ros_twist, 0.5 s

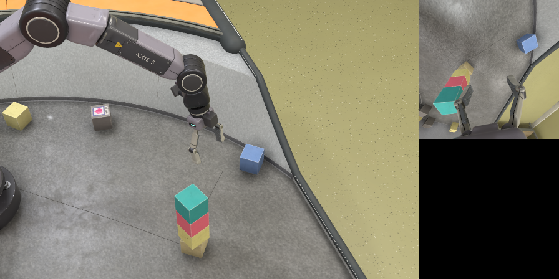R 523 232 212, 18 -2 -98, 26 97 2, 68. Camera 867 -487 1113, -29 61 -74, 91 41 -1

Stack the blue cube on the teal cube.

twist: {linear: {x: -0.009, y: 0.196, z: -0.102}, angular: {x: -0.07, y: -0.35, z: 0.32}}
gripper: {position: 0.068}
